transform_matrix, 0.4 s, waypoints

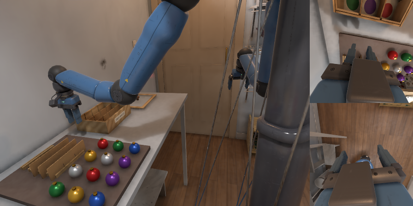R 412 -432 80, 29 -19 -94, -54 -84 0, 94. L 509 536 113, 5 -6 -100, -74 -68 0, 34. Base. Camera -371 536 477, 84 -40 -37, -46 -88 -9
right matrix: 0.790 -0.541 0.288 0.412 -0.508 -0.841 -0.185 -0.432 0.342 0.000 -0.940 0.080; gripper: 0.094
left matrix: 0.675 -0.736 0.048 0.509 -0.734 -0.677 -0.057 0.536 0.075 0.003 -0.997 0.113; gripper: 0.034
base: 0.000 0.000 0.000

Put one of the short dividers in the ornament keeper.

right matrix: 0.790 -0.541 0.288 0.412 -0.508 -0.841 -0.186 -0.432 0.342 0.001 -0.940 0.081
left matrix: 0.676 -0.736 0.001 0.389 -0.736 -0.676 -0.004 0.646 0.004 0.002 -1.000 0.109
